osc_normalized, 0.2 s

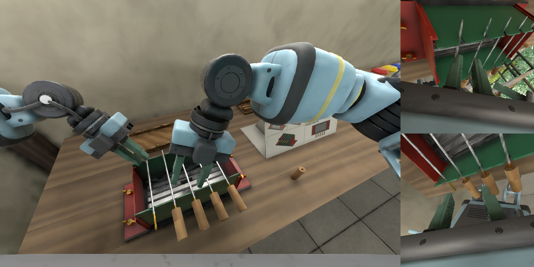R 328 26 198, -36 30 -88, 2 -94 -33, 46. L 403 164 162, -15 -60 -79, 31 -78 54, 17. Base. Head 0 47. Camera 199 0 477, 69 0 -73, 0 -100 0

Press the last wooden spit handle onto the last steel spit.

[0.157, -0.132, 0.239, -0.041, -0.160, -0.505, 0.17, -0.030, 0.098, -0.054, -0.002, 0.002, 0.012, 0.70, 0.000, 0.000, 0.000, 0.000, 0.000]
